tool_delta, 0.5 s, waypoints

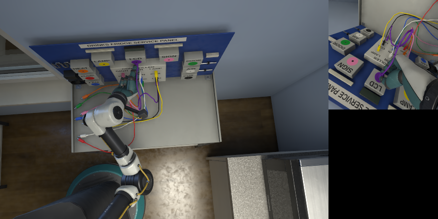R -103 933 316, 23 -1 97, 11 99 -2, 0, tips 12 38 123, 16 58 126, 6 45 62, -10 43 56, -22 42 51. Base. Camera 1270, 0 98 18, 100 0 0

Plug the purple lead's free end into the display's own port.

R497500507507502502500t509537479i509458475m500500500r500500500l500500500 B500500500
